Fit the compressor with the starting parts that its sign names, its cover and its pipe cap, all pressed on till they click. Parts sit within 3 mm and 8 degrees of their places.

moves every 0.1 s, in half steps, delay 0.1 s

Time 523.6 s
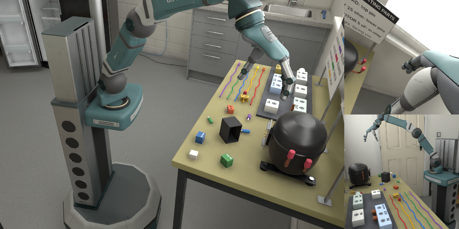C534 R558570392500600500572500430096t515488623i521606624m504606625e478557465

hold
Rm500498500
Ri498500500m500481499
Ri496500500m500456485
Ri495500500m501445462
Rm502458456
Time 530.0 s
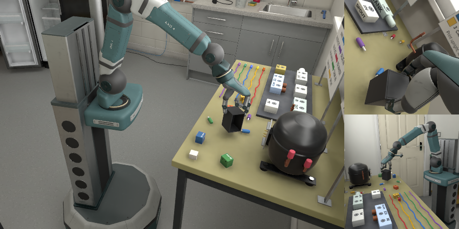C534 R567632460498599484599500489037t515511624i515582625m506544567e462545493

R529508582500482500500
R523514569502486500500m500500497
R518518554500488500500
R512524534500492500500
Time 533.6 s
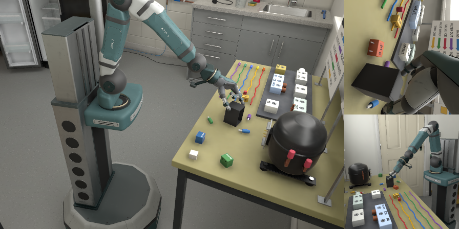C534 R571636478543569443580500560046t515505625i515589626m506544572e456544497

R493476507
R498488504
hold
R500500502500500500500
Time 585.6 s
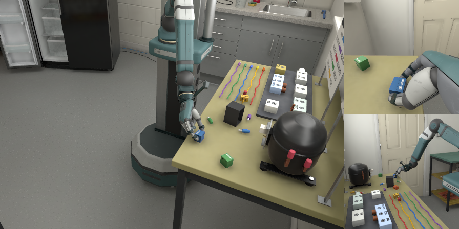C534 R533653445560565453438500422017t515524624i515568625m506544569e512547540

R498508504475514471500
R500508504482508480500
R500504502489504489500
hold
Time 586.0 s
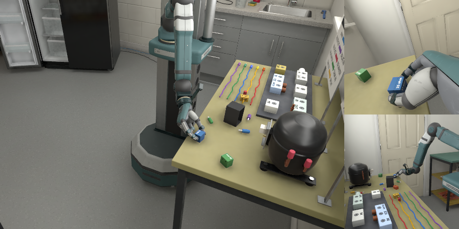C534 R533653445565547440432500426017t515524624i515568625m506544569e513552537

hold
Rt500507499i501493499
R500500500t501516497i502485496
R500488500t502525493i504475492m500501498
R504472498t502529490i504472489m500500497
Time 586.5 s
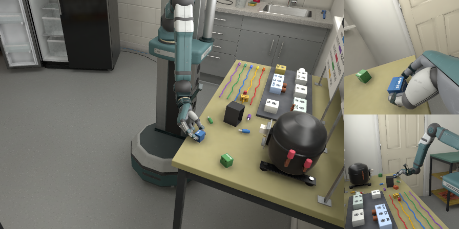C534 R533653445565547440432500426015t515525624i515568625m506544568e513551537

R525458493500496500500i505471489m500500497
R548454487500492500500t502529490m500500497
R570458482500488500500
R587468477502486500500t505528490i497471488m500501498
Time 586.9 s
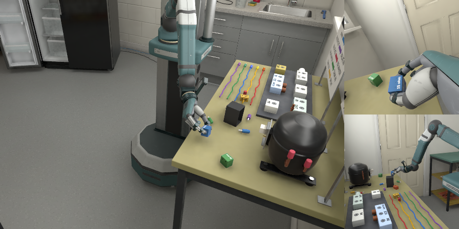C534 R542644443568547444436500423013t510527624i526566626m506544564e516547541

R595476474502486498500t510527490
R597480475502486498500t512527491
R595484476500486500500t513528490
R589486476500488500500
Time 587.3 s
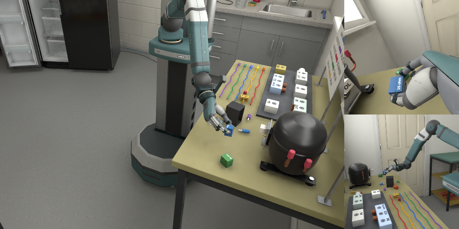C534 R563639438574547452444501417015t515525624i520566626m506545563e524549541

R577490476500490498500
R563492479500492500500
R544496485500494500500
R525498491
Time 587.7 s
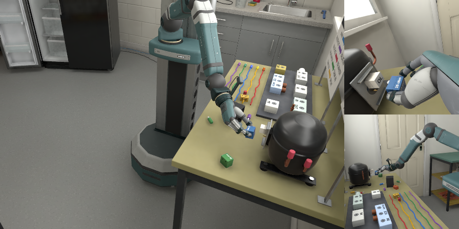C534 R577638433577547456450502414016t520525625i520566626m506545563e529553540

R510500497
hold
R500500500500500500500
hold
R500500500502500502500
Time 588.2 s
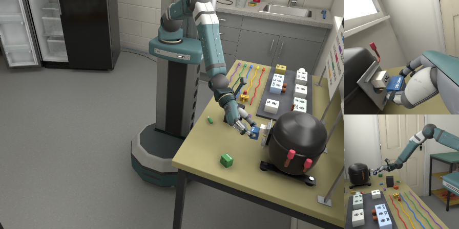C534 R578638433577547457450502413016t520525625i520566626m506545563e529554540

R506500497508494515500
R511498493513490526500
R513498491510492519500
R513500493
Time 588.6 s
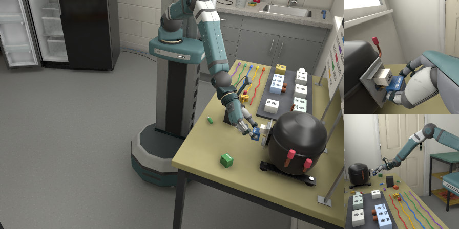C534 R580638432572559464455502411016t520525625i520566626m506545563e530553540

R511502495502498502500
R509500495
R506498497
R506498497
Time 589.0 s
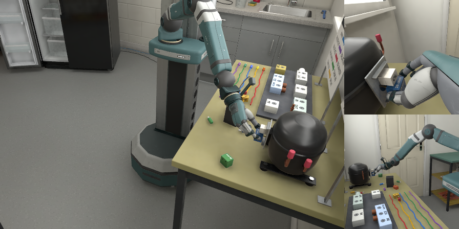C534 R582638431572560466455502410016t520525625i520566626m506545563e531554540

R508500497
R508500497500500500500
hold
hold
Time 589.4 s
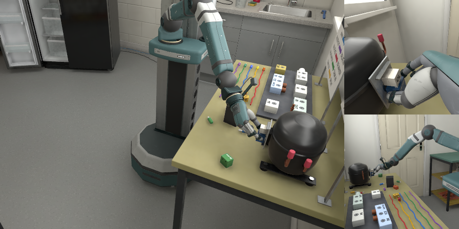C534 R584638430572560466456503410016t520525625i520566626m506545563e531555540

R500500500498500500500
hold
R500500500500500500500
hold
R504498498500498502500
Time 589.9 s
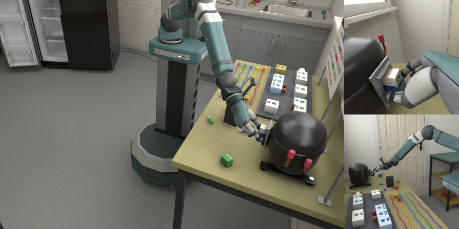C534 R584638430573560466456502410016t520525625i520566626m506545563e531555540

R509498495500496504500
R511500493500498502500
R515500494502500498500
R517500492504502496500
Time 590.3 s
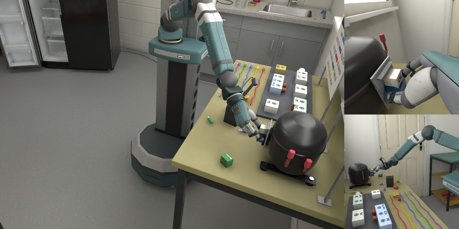C534 R584638429572561467457502410016t519525625i519566625m506545563e532556539

R519502490504502496500
R525502491502500496500t500530490
R529504489502500496500
R527504489
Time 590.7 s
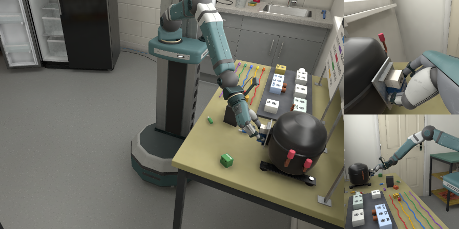C534 R585638429573560467455506411016t515525624i518566625m506545563e532557539

hold
R521506492498496502500
R515506496494496503500
R510504497493496505500
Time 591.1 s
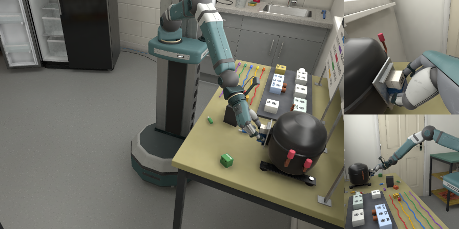C534 R585638429573560468455506411016t514525624i518566625m506545563e532556539

R508504499495496506500
R506504499
hold
hold
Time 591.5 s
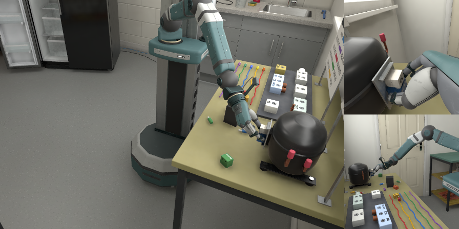C534 R585638429572561467457503410016t517525624i519566625m506545563e532556540

R506502499t500523493i500479492
Rt500508498i499493498
Rt500499500i501501500
R504504498498500500500t500497500i502503500
Rt500495500i501505500
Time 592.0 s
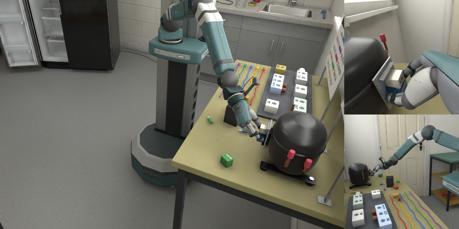C534 R585638429572561467457502410019t517523624i518567625m506545563e532556540

R502502500t499490500i499511501m500499505
R496500504t499490500i498513501m500498507
R485496508500502500500t499492500i497512500m500498508
R470492515500504500500t500499500i498503499m500500506
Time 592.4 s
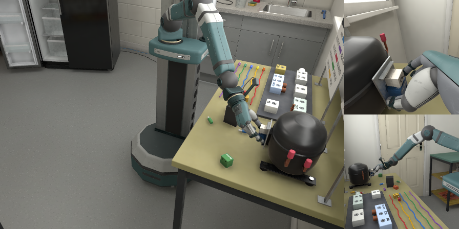C534 R584638430572561467457502410033t515514624i517579626m506543569e531555540

R464492518500504500500t500502500i498498499m500501504
R468492515500504500500t500503500i499496500
R477494510
R487498505m500500501
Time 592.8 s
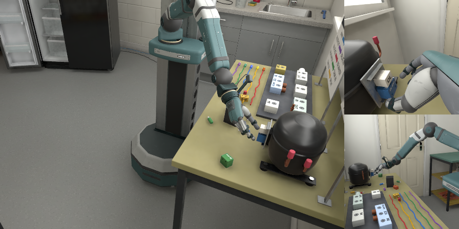C534 R577637433571560465454502411032t515515624i515579625m506544573e528550542

hold
hold
hold
R504488523499492510500t500497500i500504500
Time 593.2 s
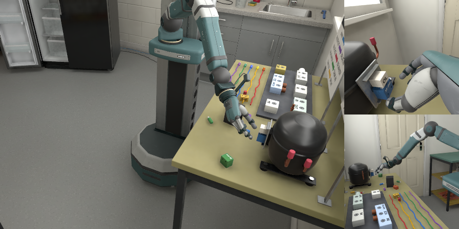C534 R576637433571561464454502411031t515515624i515578625m506544574e528550542

R511476547496484520500
R517466568492476531500i500503500
R519464579492470539500
R521462583491466541500
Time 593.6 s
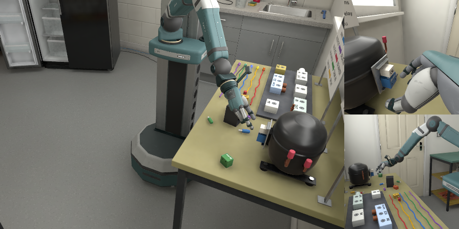C534 R579631446562573472470489405035t515512624i515582625m506544574e528539550

R523462583491464541500
R523464583491462541500
R525470585491462541500
R525476585490462539500
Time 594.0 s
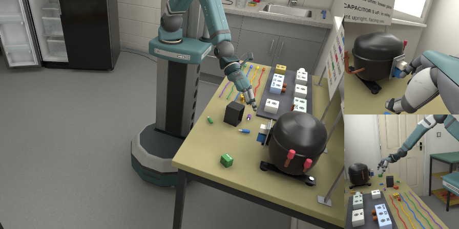C534 R582624464543588481501478402035t515512624i515582625m506544574e527528562

R525482585490460537500
R527488587488460537500
R525494587488458535500
R525502585488458535500
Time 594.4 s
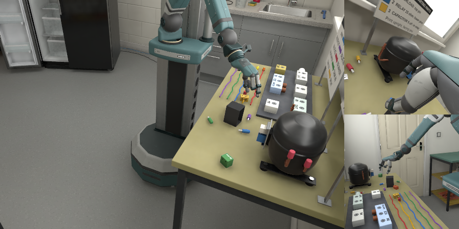C534 R586622482524595482536474410035t515512624i515582625m506544574e526521573

R525508585488458533500
R523514583488458533500
R521520583487458531500
R521524581485456530500
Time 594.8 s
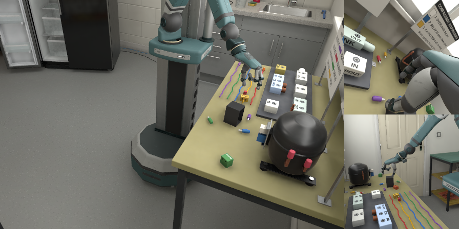C534 R590625500506597477567479429035t515512624i515582625m506544574e527517580

R521528581485456528500
R519528579485456528500
R519530579485456527500
R517534578485456527500
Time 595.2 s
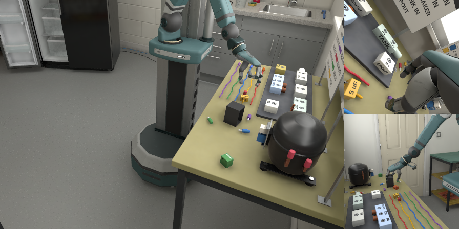C534 R593631516495594465590489458035t515512624i515582625m506544574e529516584

R516540572485456525500
R513544550488468519500
R507544525493482511500
R503528508497492506500
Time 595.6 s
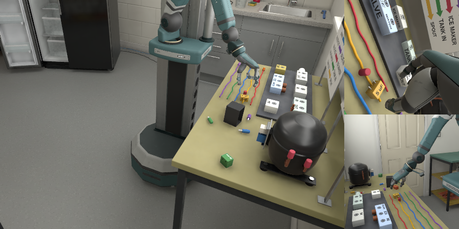C534 R595639526492589455598499481035t515512624i515582625m506544574e533518584

R502510504
hold
hold
R500520496t500501500
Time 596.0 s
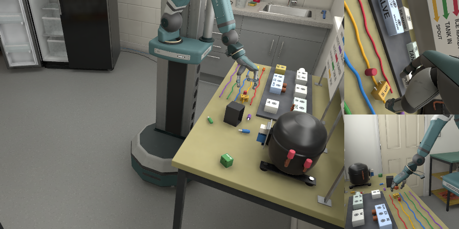C534 R595641526492589455598500482035t515512624i515582625m506544574e534519584

R499540492t500507500i500494500m500500499
R497548488498502500500t500502500i500497500m499500500
R497546488t501508499i501492499m500500499
R497534492t500499500i500501500m500500501
